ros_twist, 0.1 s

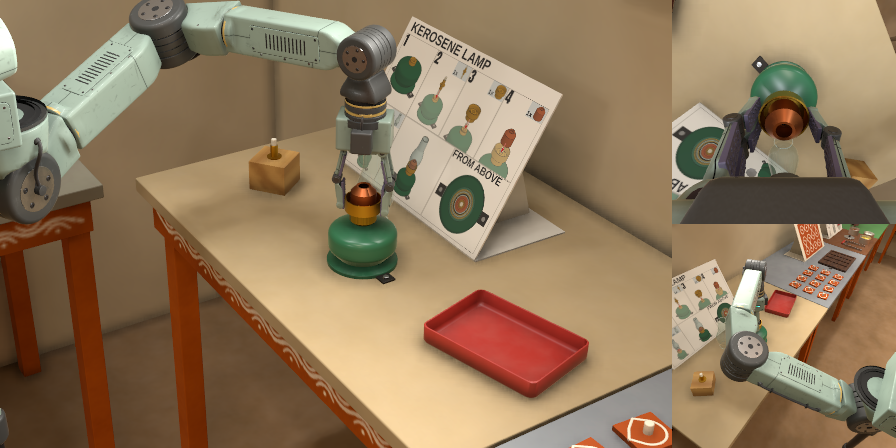R 724 -185 115, 0 0 -100, -75 66 0, 58. Camera -151 -1477 959, 47 73 -50, 85 -53 1

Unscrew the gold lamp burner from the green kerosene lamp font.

twist: {linear: {x: 0.000, y: 0.000, z: 0.000}, angular: {x: 0.00, y: 0.00, z: 2.11}}
gripper: {position: 0.050}
